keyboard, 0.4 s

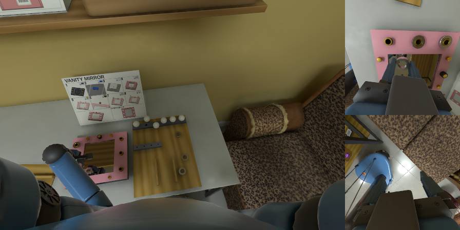R 511 767 -92, 0 100 0, 90 0 -44, 94. L -458 797 216, -10 99 8, 0 -8 100, 37. Base. Camera 884, 0 84 54, 100 0 0

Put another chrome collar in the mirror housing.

L> a39 f10 s42 j1 x37
